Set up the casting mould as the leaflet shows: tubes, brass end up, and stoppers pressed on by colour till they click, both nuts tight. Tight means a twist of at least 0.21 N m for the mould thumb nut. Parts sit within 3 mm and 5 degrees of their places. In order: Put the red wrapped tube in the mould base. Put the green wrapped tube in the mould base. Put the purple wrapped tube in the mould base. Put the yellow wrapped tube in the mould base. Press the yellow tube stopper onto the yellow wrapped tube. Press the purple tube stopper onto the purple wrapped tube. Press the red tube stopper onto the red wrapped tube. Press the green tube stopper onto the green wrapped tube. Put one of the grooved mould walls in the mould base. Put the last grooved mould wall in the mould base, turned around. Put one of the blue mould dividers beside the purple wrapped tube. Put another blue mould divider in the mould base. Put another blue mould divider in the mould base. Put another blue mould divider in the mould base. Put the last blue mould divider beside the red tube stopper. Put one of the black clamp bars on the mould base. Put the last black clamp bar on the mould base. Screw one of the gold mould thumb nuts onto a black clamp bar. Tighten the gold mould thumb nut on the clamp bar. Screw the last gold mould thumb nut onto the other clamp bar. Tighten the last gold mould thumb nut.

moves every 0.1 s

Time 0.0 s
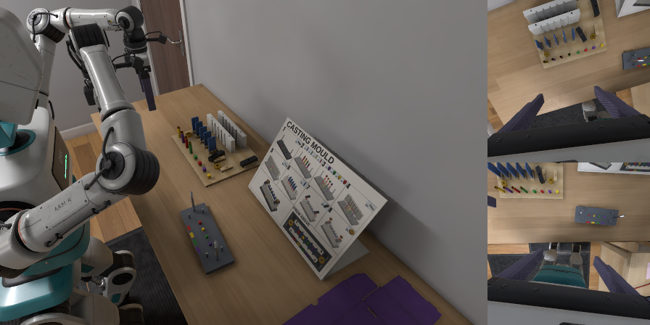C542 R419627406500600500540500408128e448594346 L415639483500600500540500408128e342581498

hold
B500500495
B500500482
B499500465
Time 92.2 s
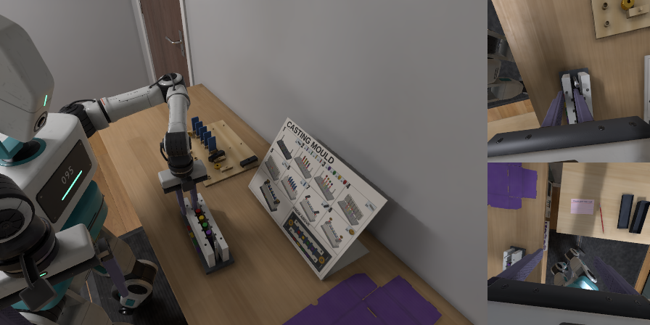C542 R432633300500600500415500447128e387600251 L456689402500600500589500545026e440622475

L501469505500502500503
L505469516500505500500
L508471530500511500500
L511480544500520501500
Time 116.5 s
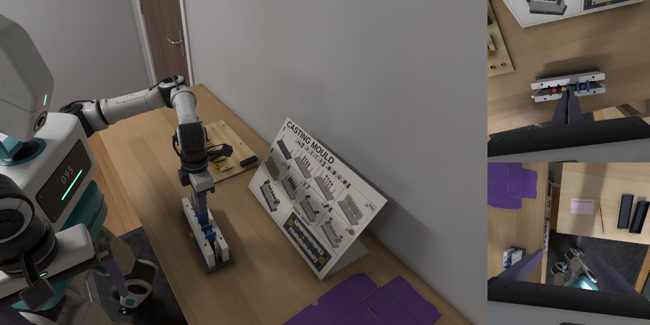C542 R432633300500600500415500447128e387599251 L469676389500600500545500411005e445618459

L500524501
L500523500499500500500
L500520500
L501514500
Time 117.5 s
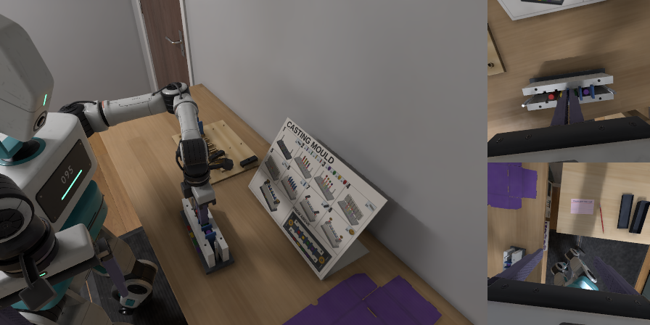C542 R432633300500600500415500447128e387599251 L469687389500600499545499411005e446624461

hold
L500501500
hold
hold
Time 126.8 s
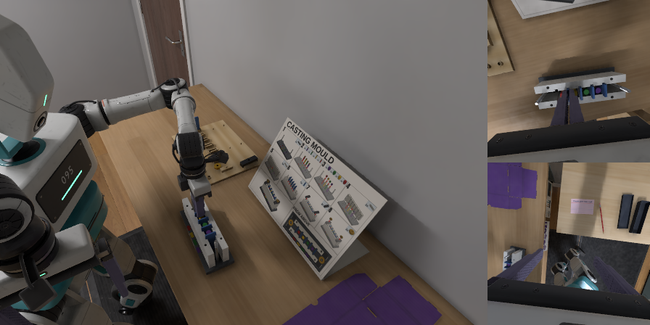C542 R432633300500600500415500447128e387600251 L465687396500600500545500411005e444624468

L500501500501500501508
L500501500500500500500
hold
hold
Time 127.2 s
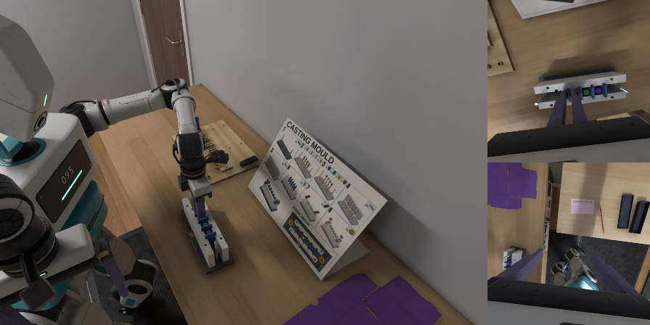C542 R432633300500600500415500447128e387600251 L465687395500600500545500411013e444624467

hold
L500496500
L500488500
L499479505500500500504
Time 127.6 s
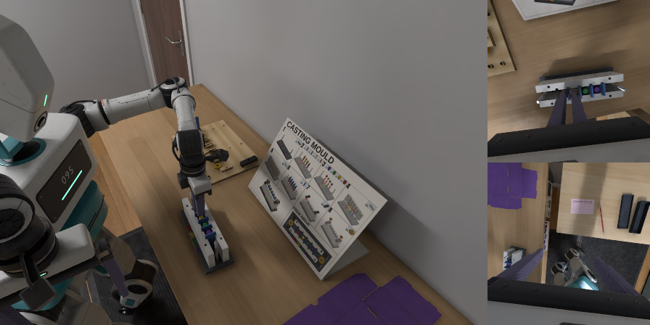C542 R432633300500600500415500447128e387600251 L465683396500600500545500411013e444623467

L497472515
L496474531500500500503
L493484548e478494540
L491493559e470500549
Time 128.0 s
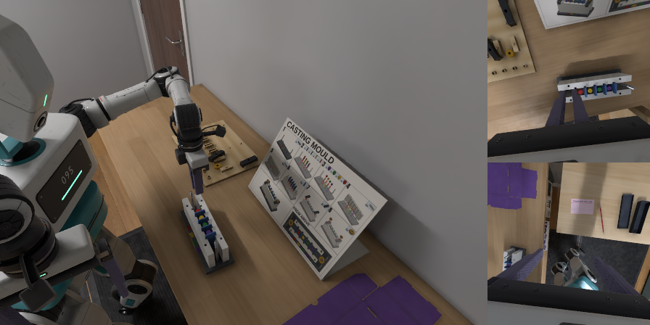C542 R432633300500600500415500447128e387600251 L463674412500600500546500411016e437619478

L491499562500499500500e465506549
L491502562e462509545
L491503563501499501506e459510541
L491503563501498501504e456511537
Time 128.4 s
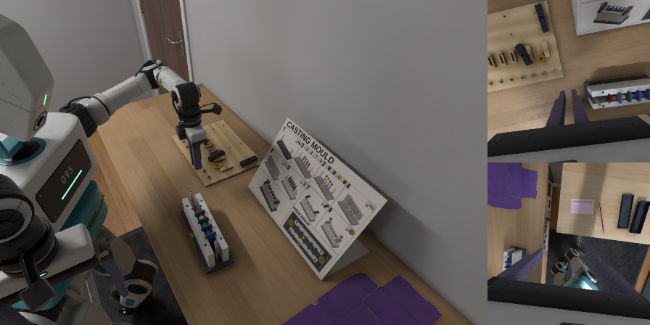C542 R432633300500600500415500447128e387599251 L459675440500600499547499412018e420622499

L490503563e455510531
L490503563501499500500e454508526
L491503562501499500500
L491503562501498500500
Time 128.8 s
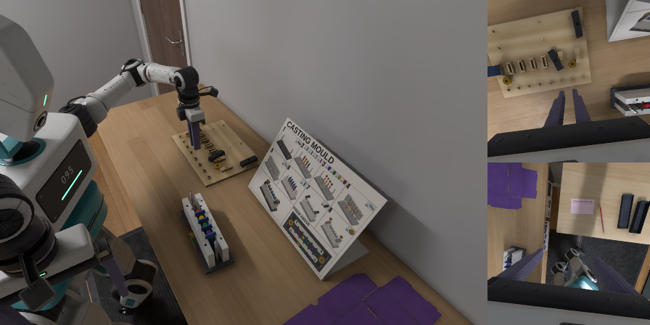C542 R432633300500600500415500447128e387600251 L454676468500600499549499413020e399627512

L491503563
L491502563501499500500
L491502563
L491503562501499500505
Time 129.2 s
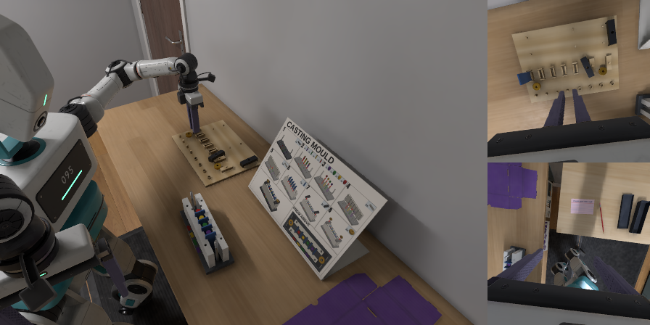C542 R432633300500600500415500447128e387600251 L450677492500600499550499413020e382630516

L492503562501498500500
L492503562
L492504560
L493506548502500500497
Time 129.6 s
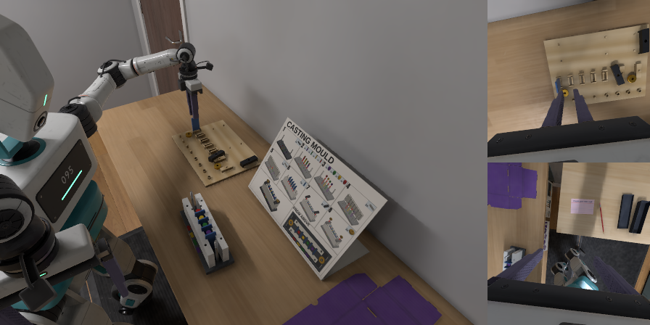C542 R432633300500600500415500447128e387600251 L445679522500600499551499414025e373632516

L496509531
L500508515
L500504506
hold
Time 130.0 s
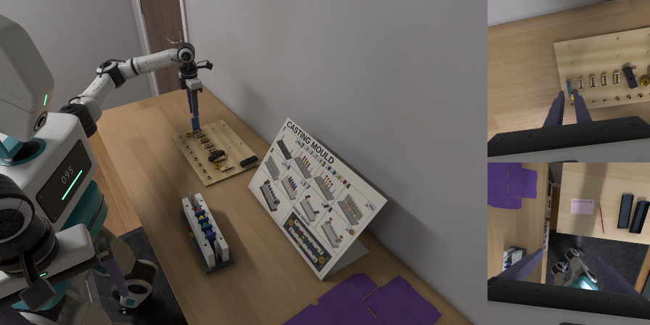C542 R432633300500600500415500447128e387600251 L444682528500600500551500414022e372632516

L501500500
hold
hold
hold
L500507499499500500500
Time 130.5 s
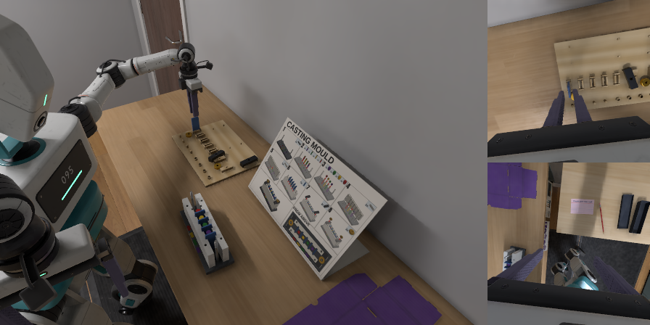C542 R432633300500600500415500447128e387599251 L445682528500600501551501414022e372632516

L500513498
L500515499
L500514500500499500478e498503500
L499509500e498503500
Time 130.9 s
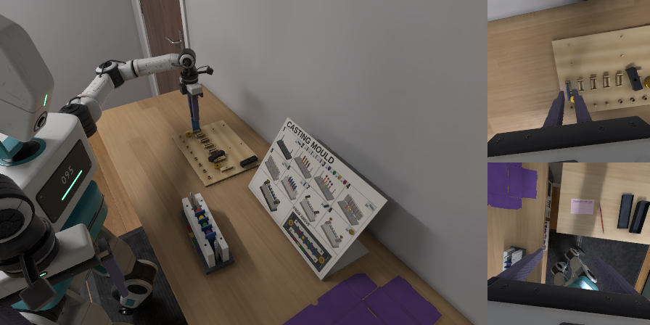C542 R432633300500600500415500447128e387600251 L445688528500600500552500414022e371632516

Le499501500
hold
hold
hold
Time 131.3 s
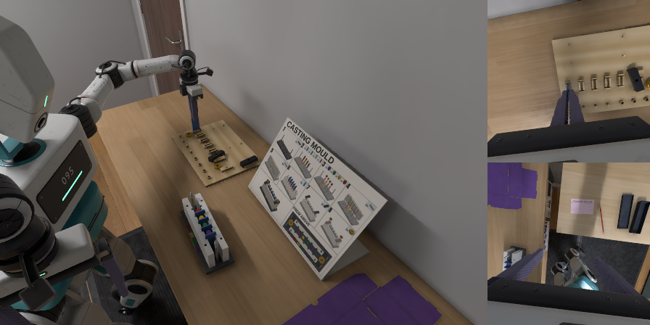C542 R432633300500600500415500447128e387600251 L445688528500600500552500415005e371632516

L501499500
L501493500
L501486499
L505483491
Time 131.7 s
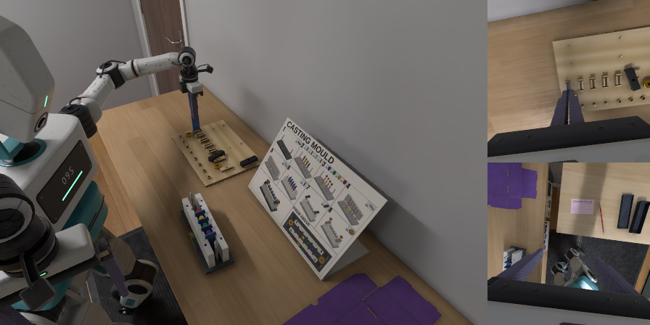C542 R432633300500600500415500447128e387600251 L445684527500600500552500415005e372632516

L512482480
L519485467500501500500
L525488456
L526489450e531494496
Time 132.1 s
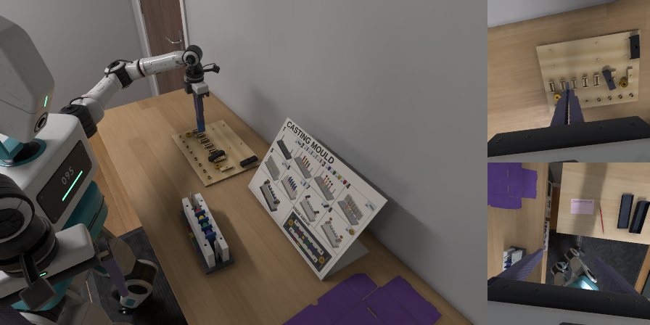C542 R432633300500600500415500447128e387600251 L454678511500600500551500414005e380631516

L525489447499501500500e531492494
L522489446e531491492
L519489446499501500500e531492491
L517489445500501500500e532491489
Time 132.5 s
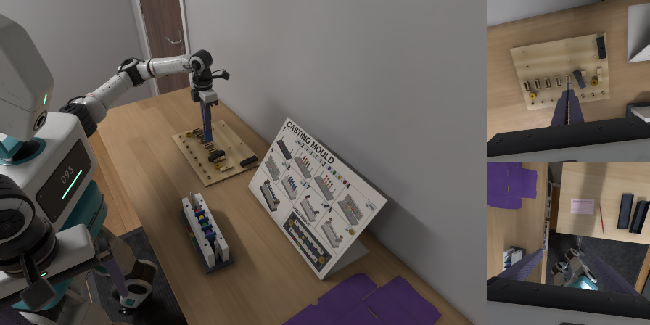C542 R432633300500600500415500447128e387599251 L464673487500600500550500414005e395628513

L515489444500501500500
L512488444499501500500
L509489443499502500500
L506489442
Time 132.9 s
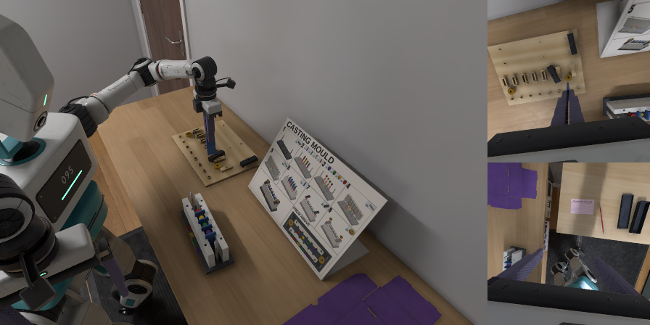C542 R432633300500600500415500447128e387599251 L469668462500600500549500413005e410624506

L504489442
L501489443499501500500e529487476
L498489443
L496489442499501499500e526484471
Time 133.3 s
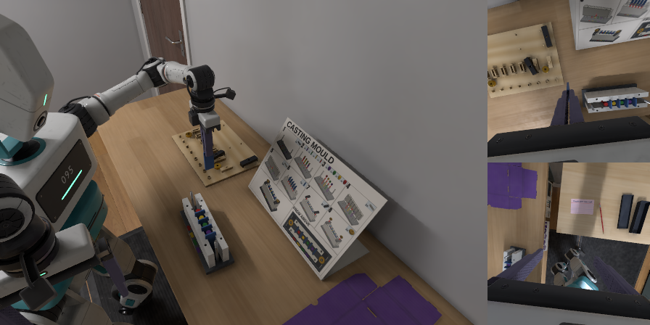C542 R432633300500600500415500447128e387599251 L469663436500600500548500412005e424618495

L493490442499502500500e522478469
L490490443e521480467
L489493445e520486466
L489503451
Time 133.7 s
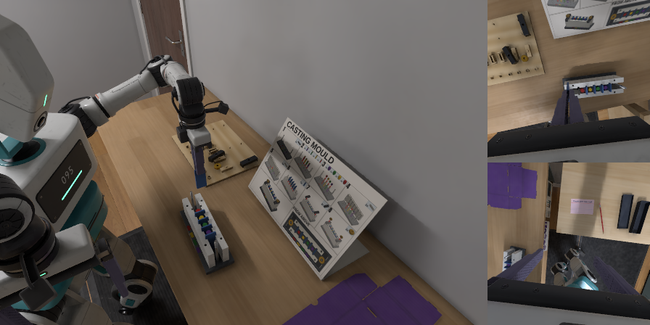C542 R432633300500600500415500447128e387600251 L466660414500600500546500411005e434610480

L489512460
L493516476
L497516490
L499510497
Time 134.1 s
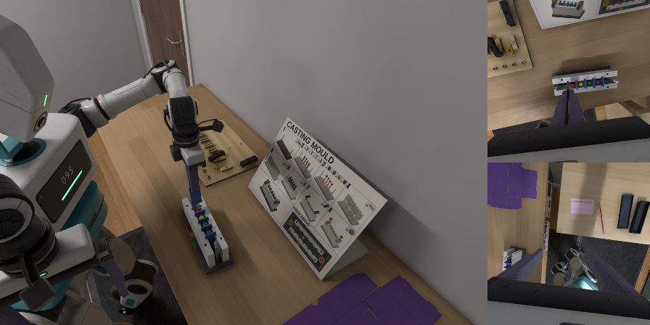C542 R432633300500600500415500447128e387600251 L462666402500600500546500411005e439611472

hold
L500500500
hold
L500501500
L500505501500501500500
L499509501
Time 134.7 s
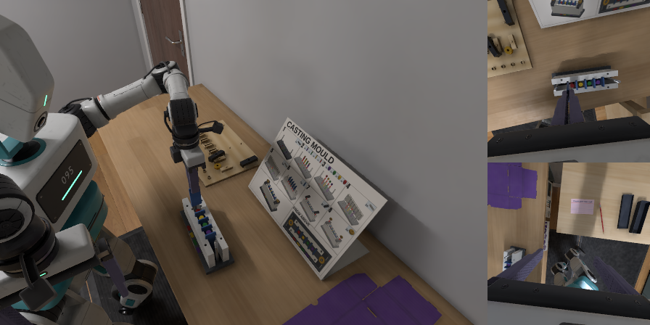C542 R432633300500600500415500447128e387600251 L462668402500600499546499411005e439612473

L499509500
L499509500
L500513500
L500517500
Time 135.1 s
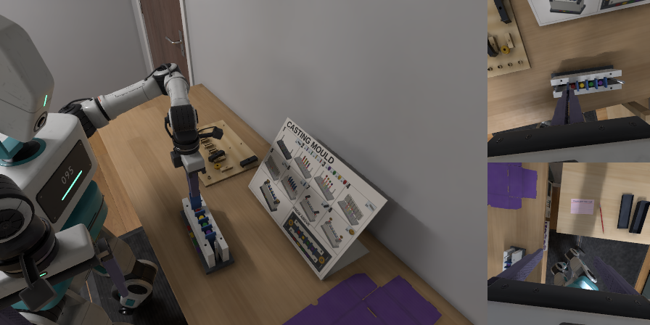C542 R432633300500600500415500447128e387600251 L462672402500600499546500411005e439614473

L500521500
L500524501
L501524500
L500522500
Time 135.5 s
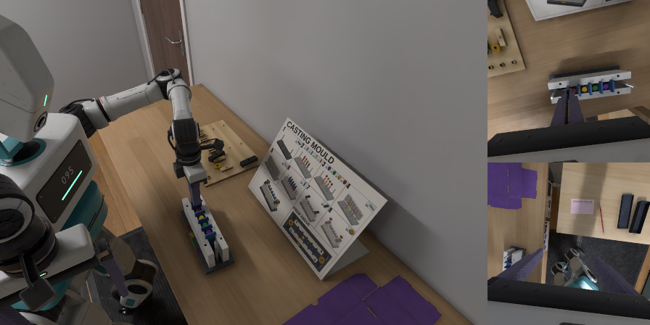C542 R432633300500600500415500447128e387600251 L462682402500600499546500411005e440619474

L500515500e500504502
L500508501
L500504500
hold
